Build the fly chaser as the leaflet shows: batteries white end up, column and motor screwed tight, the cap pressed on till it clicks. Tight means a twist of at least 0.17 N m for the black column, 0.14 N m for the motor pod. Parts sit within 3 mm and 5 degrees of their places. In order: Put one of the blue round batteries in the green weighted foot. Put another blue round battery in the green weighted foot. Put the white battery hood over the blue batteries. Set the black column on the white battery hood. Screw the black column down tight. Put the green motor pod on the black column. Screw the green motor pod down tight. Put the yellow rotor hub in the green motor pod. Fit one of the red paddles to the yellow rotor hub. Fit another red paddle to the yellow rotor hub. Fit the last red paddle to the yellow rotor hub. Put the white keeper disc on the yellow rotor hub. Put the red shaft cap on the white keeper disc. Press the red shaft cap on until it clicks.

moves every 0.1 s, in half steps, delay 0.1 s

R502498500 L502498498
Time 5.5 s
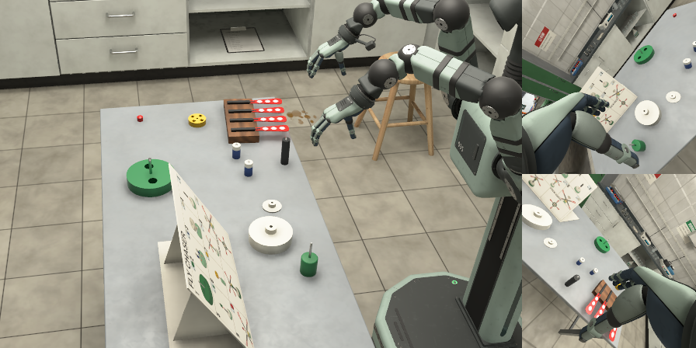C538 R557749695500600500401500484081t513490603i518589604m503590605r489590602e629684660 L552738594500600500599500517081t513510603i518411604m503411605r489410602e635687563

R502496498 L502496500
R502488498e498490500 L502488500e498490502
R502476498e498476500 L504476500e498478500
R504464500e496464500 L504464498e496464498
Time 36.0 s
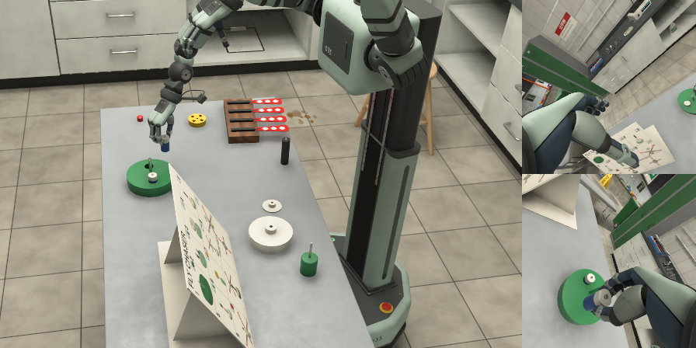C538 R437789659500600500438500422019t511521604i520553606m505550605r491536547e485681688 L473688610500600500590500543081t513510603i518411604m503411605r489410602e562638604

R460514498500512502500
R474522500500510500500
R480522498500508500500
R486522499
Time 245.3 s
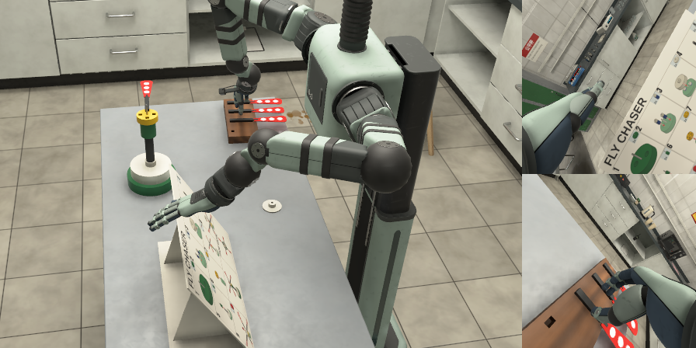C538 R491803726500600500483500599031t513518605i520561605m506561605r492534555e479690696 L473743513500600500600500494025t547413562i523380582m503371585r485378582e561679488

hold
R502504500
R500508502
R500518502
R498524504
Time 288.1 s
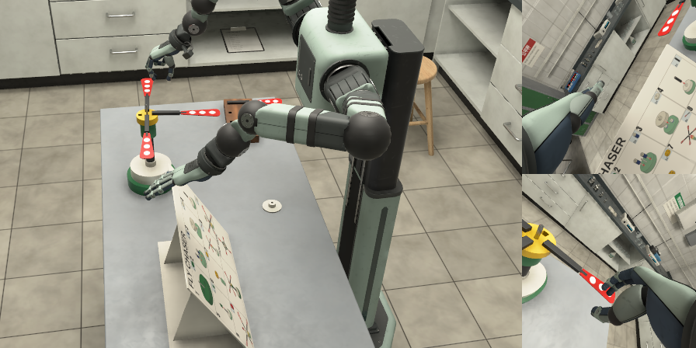C538 R435753690498600502401497516030t513518605i520561606m505561605r492534556e494643684 L468743537500600500600500494025t547413562i523380582m503371585r485378582e555679512

R535528600498538498500
R541532596498540498500
R546540589498540500500
R551544583500538500500
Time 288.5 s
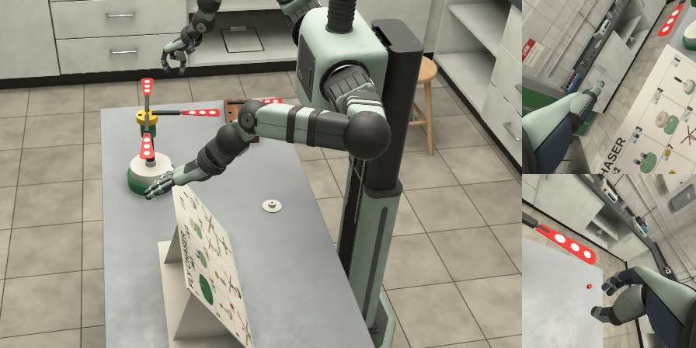C538 R443760710499600500410499544030t513518605i520561606m505561605r492534556e491646693 L468743537500600500600500494025t547413562i523380582m503371585r485378582e555679512

R555548577500538498500
R560552572500540498500
R564558566500540500500
R569562563500540500500
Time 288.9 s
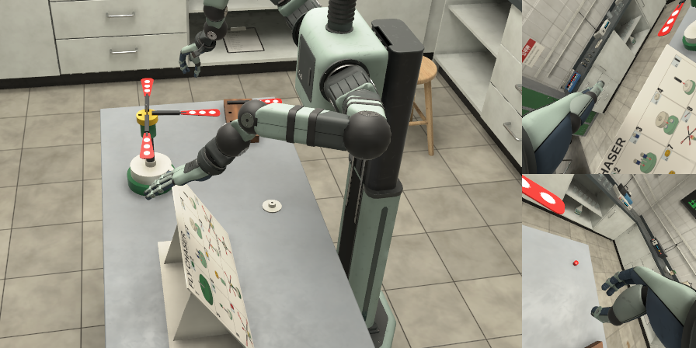C538 R454770726500600500426500567030t513518605i520561606m505561605r492534556e484653699 L468743537500600500600500494025t547413562i523380582m503371585r485378582e555679512

R571562561500540500500
R571564559502540500500
R571564559502538500500
R571564557500538500500
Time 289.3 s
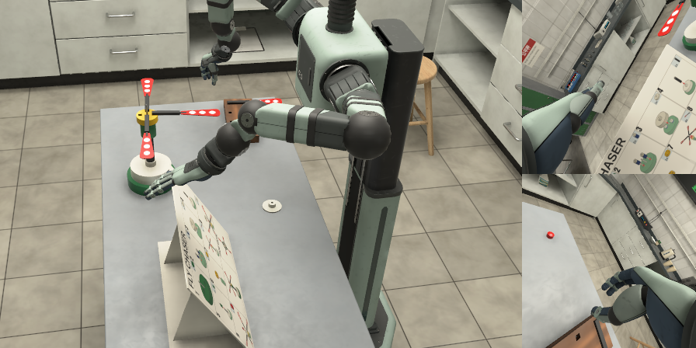C538 R468784738500600500448500585030t513518605i520561606m505561605r492534556e476667705 L468743537500600500600500494025t547413562i523380582m503371585r485378582e555679512

R571564557500538500500
R567560554500536500500
R558552547500532500500
R547540536500526500500
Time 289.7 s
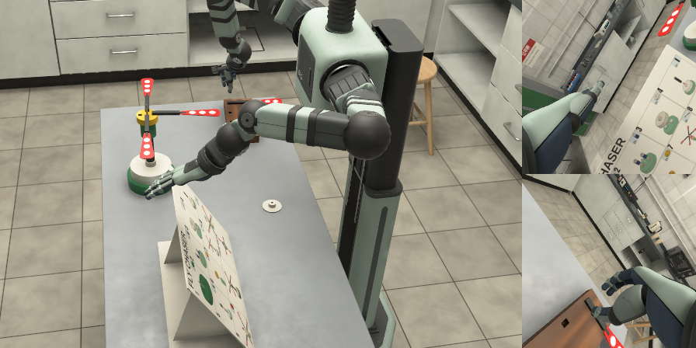C538 R482797750500600500472500596030t513518605i520561606m505561605r492534556e472683714 L468743537500600500600500494025t547413562i523380582m503371585r485378582e555679512

R534528525502518500500
R521516514502510500500
R509506507500504500500
hold
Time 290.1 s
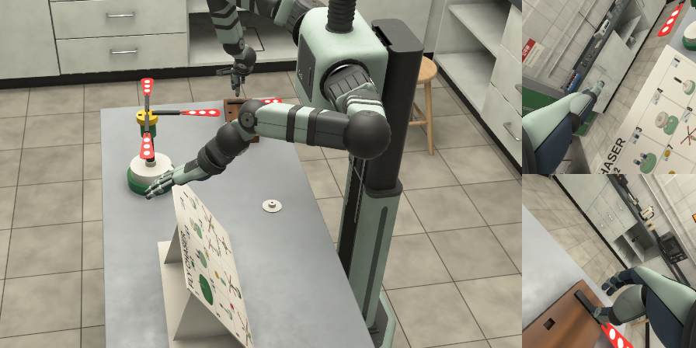C538 R488802755500600500483500599030t513518605i520561606m505561605r492534556e472691719 L468743537500600500600500494025t547413562i523380582m503371585r485378582e555679512

hold
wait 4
R500500498
hold
hold
